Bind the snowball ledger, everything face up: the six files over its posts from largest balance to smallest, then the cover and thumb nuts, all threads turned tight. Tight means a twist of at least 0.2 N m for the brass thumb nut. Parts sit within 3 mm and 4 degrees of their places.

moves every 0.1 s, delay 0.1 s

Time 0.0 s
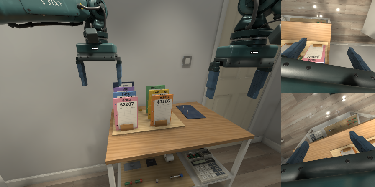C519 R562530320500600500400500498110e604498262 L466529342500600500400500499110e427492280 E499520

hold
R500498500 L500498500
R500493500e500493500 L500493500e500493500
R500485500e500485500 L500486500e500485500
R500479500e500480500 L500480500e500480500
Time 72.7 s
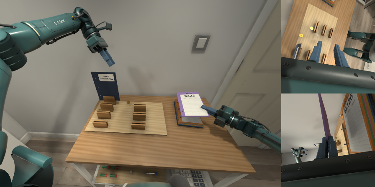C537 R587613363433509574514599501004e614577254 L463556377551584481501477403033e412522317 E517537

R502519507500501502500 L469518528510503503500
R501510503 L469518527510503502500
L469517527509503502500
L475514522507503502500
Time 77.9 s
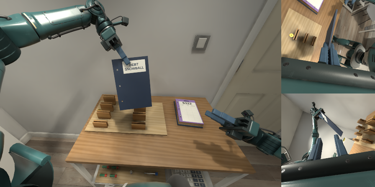C537 R564576320414467539498579561032e626574228 L489546355555577469507459409004e412517315 E517537

R476467473513493502500 L539485468490496497500
R482474479511494501500e502495500 L538486468489496497500
R489483487507496501500 L538485469489497497500e511492501
R496493495 L538485469490497498500e514490501
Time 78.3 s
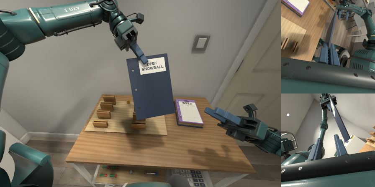C537 R554563310412459524489567574032e627572226 L506539341560569460510444418004e416515315 E517537

L533487472492497498500e512493502
L526490479493498498500e509496502
L515494488495499499500
L506498495
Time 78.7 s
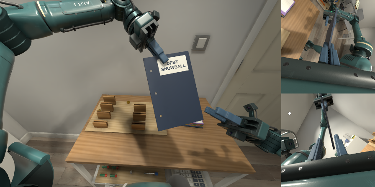C537 R554562309412459523489566574032e627572226 L520535330563563454511435425004e421511316 E517537

hold
hold
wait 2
R491493503
R483486506501500501500
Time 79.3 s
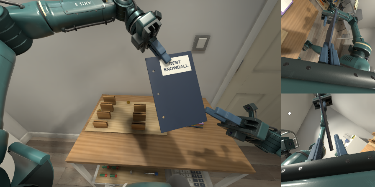C537 R554563309412459523489566574032e627572226 L520534329563563454512434426004e422511316 E517537

R478484507
R477485507
R481489505
R487493503
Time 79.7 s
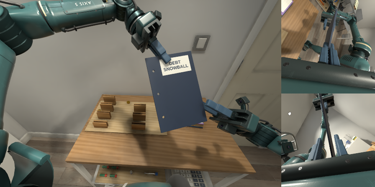C537 R545556312412458523488565575032e625574231 L520534329563563454512434426004e422511316 E517537

R493497502
hold
hold
R500500500500500500468
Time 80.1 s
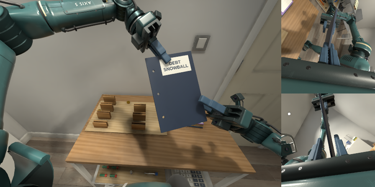C537 R541554313412458523488565575032e625575233 L520534329563563454512434426004e422511316 E517537

hold
hold
hold
hold
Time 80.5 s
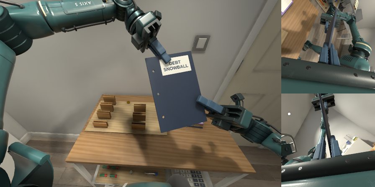C537 R541554313412458523488565575010e625575233 L520534329563563454512434426004e422511316 E517537

hold
L500500500501499500515
hold
hold
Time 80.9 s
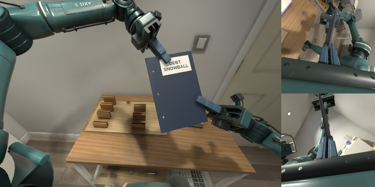C537 R541554313412458523488565575003e624575234 L520534329563562454511434426004e421511316 E517537

L500500501500500500500
L499499501500500500514
L492492505
R501501501 L485485510
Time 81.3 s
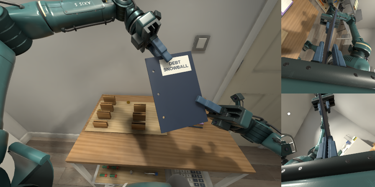C537 R541555313412458523488565575003e625575233 L520534329563563454511434426027e421511316 E517537

R506507506497502500500 L482483513
R513514513493503499500 L482485512
R520523522490505499500 L482494506503501501500
R525529528488507499500 L481504500506502501500
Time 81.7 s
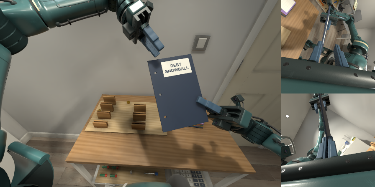C537 R544558316412460527491569572003e625574233 L513527335563562454512434426033e420511315 E517537

R527532529486508498500 L473512497510504502500
R528533529486508498500 L465516496513505503500e472502486
R528532529486508498500e500497506 L462516496513504503500
R528533529486508498500e499497509 L462516496513504503500
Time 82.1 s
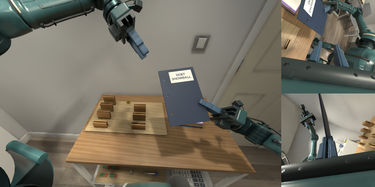C537 R556571329415470544500582557003e624575233 L501532334559570461509446416033e410511311 E517537

R528533530486508498500 L462517496514505504500
R528533530485508499500 L464516496513505504500
R529532529486508499500 L471513497511504503500
R528533528486508498500 L479509498508503502500
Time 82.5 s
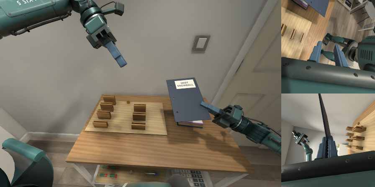C537 R568586342421484559508593536003e623574238 L484539332554580473505465407033e397516303 E517537

R528534528486508498500 L489504499
R529533529486508498500
R528533528487507499500 L500500500500500500500
R525534526488506499500
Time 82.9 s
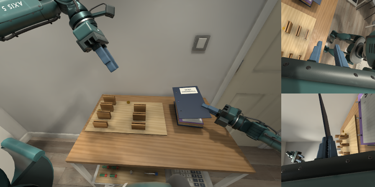C537 R581601355428500569513598514003e620575246 L478541332552583477503472404033e393518301 E517537

R517535521492505501500
R511533517496503502500
R505528511499502502500
R502519507500501502500
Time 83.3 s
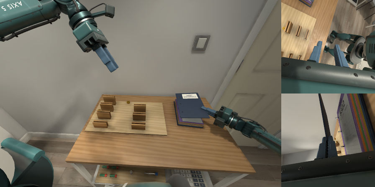C537 R589617365433509573513599500003e611579258 L478541331552583478503472404033e392518300 E517537

R501510503
hold
hold
hold
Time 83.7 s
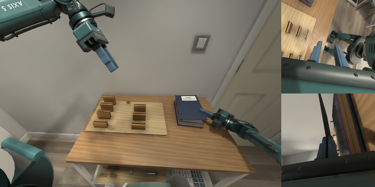C537 R589622367433508574511599500003e604582263 L478541331552583477503472404033e392518300 E517537

R500502499500500501500
R500505499
R499505500
R499504500
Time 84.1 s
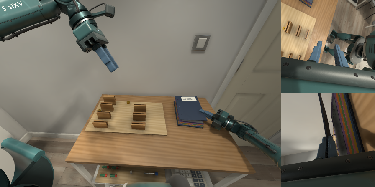C537 R589623366433507574510599500003e604583264 L478541331552583477503472404033e392518301 E517537

R500504500
R500504500
R499504500500500497500
R499503500500500495500
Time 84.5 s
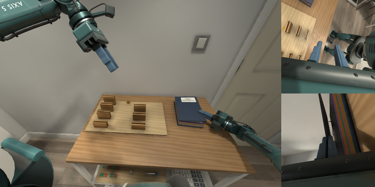C537 R589625366433508574511599500003e601584265 L478541331552583477503472404033e392518300 E517537

R500501500500500497500
hold
hold
R500499500500500500511
hold
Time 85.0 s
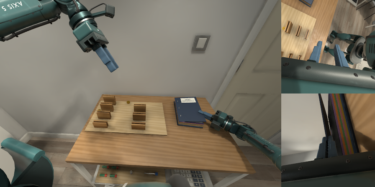C537 R589626367434511574515599499003e603583264 L478541331552582477503472404033e392518300 E517537

hold
hold
R501500499
R504500495
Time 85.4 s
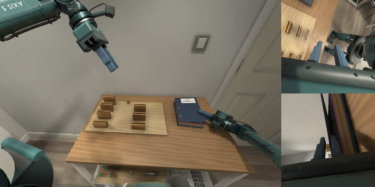C537 R589626367434511574515599499014e603583264 L478541331552582477503472404033e392518300 E517537

R508500490
R513500485
R517498481
R515491483497500497500e526484478
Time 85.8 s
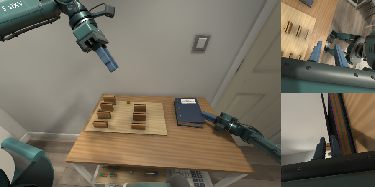C537 R594626361434511574515599499014e607583260 L478541331552582477503472404033e392518300 E517537

R510482488494501494500
R501479496490501492500
R493480503488501490500
R491480507487502488500
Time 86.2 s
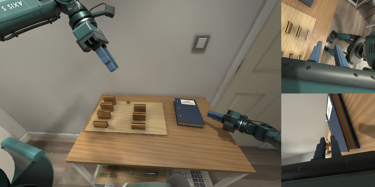C537 R596618358436526573525596488014e618573251 L478541331552582477503472404033e392518301 E517537

R491480507487502488500
R491480507488502489500
R492480507488502489500
R493483506490501491500
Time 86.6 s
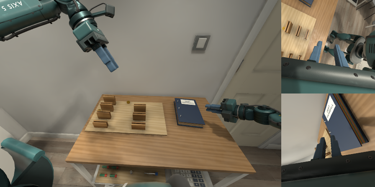C537 R592609361446550567541586469014e622555253 L478541331552583477503472404033e392518301 E517537

R496488504492501493500
R499495502
R499498501499500499500
hold
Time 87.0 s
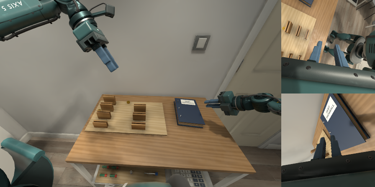C537 R590605362451561563547579461014e620543258 L478541331552583477503472404033e393518301 E517537

hold
hold
R500500500 B500501505
B500502513
B500503523
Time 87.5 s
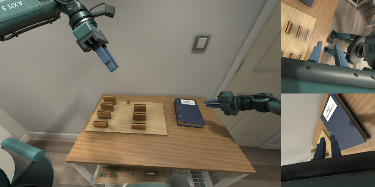C537 R590605362451561563548579461014e620543258 L478541331552583477503472404033e392518301 E517537

B500503532
B501504541
B501505549
B501506556
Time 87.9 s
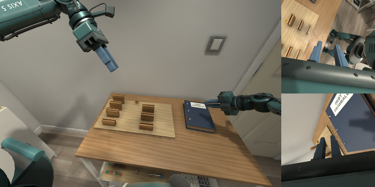C537 R590605362451561563548579461014e620543258 L478541331552583477503472404033e392518301 E517537

B501507562
B501508567
B500508572
B500508576
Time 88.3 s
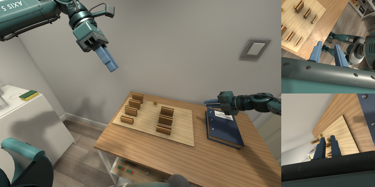C537 R590605362451561563548579461014e620543258 L478541331552582477503472404033e392518300 E517537

B501508578
B501508578
B501508578
B501508578
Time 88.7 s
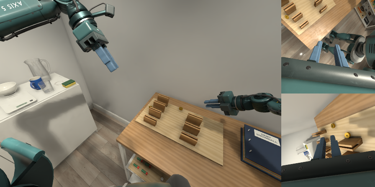C537 R590605362451561563548579461014e620543258 L478541331552582477503472404033e392518300 E517537

B501508575
B501508571
B501508567
B500507562
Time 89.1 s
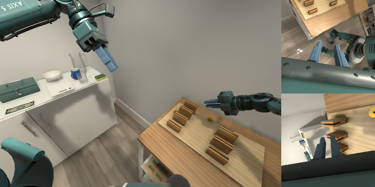C537 R590605362451561563548579461014e620543258 L478541331552582477503472404033e392518300 E517537

B500506555
B501505548
B501504540
B500503532
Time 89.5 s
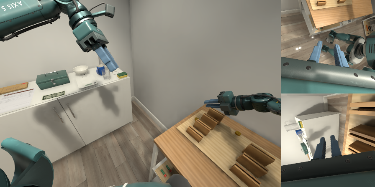C537 R590605362451561563548579461014e620543258 L478541331552582478503472404033e393518301 E517537

B500502522
B500502513
hold
hold
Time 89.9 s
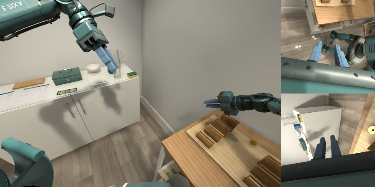C537 R590605362451561563548579461014e620543258 L478541331552582477503472404033e393518301 E517537

hold
hold
hold
hold
R500499500 L500501500
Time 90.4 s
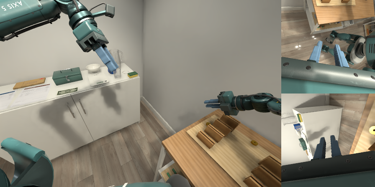C537 R590605362451561563548579461014e620543258 L478541331552582477503472404033e393518301 E517537

Re500501499 L500505500e500505500
Re501503498 L500510500e500510500
Re501505498 L500513500e500513500
Re501505498 L500514500e500515500
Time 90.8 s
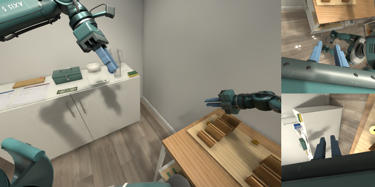C537 R590602362451561563548579461014e620541258 L479541331552583477503472404033e392518301 E517537

Re500506498 L500517500e500518500
Re500507497 L500518500e500519500
Re500508497 L500517500e500518500
Re500507498 L500516500e500516500
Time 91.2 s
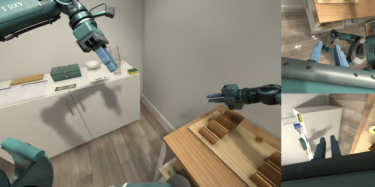C537 R590594362451561563548579461014e621536257 L478541331552582477503472404033e392517301 E517537

R500500501e500506498 L500514500e500514500
Re500505499 L500511500e500510500
Re500503499 L500507500e500506500
Le500503500
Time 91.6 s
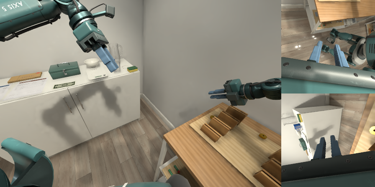C537 R590589362451561563548579461014e621533256 L479541331552583477503472404033e392518301 E517537

hold
hold
L500500500
E490499
E466495
